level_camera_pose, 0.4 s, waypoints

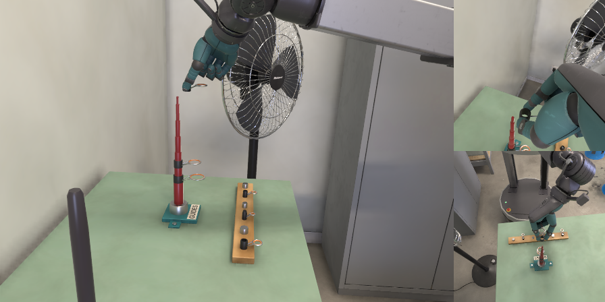R -71 112 735, -50 86 2, 5 0 100, 0, tips 15 36 122, 16 62 122, 7 33 70, -8 29 64, -17 31 57. Camera 404, 1 32 95, 100 -3 0
R482528434450586502505500600000t500500500i500500500m500500500r500500500l500500500

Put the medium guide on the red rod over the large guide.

R478529434451587496493501600000t501515494i502486496r500500499l500500501
